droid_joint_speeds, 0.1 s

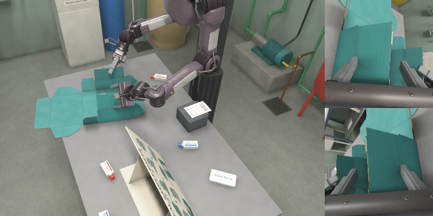R joints -27 -8 10 104 -43 -29 48, 412 -93 133, 62 51 -60, -12 -70 -71, 86. L joints -10 -4 17 91 -67 -34 50, 440 95 135, 43 -67 -60, -11 -70 70, 85. Torso joints 933. Base. Camera 651 1155 1118, -28 -65 -70, -93 37 3

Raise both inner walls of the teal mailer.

[0.02, 0.01, -0.36, -0.14, 0.43, 0.05, -0.15, 0.22, -0.09, -0.17, -0.18, -0.02, 0.31, -0.06, -0.24, 0.23, 0.001, 0.000, 0.000, 0.00]
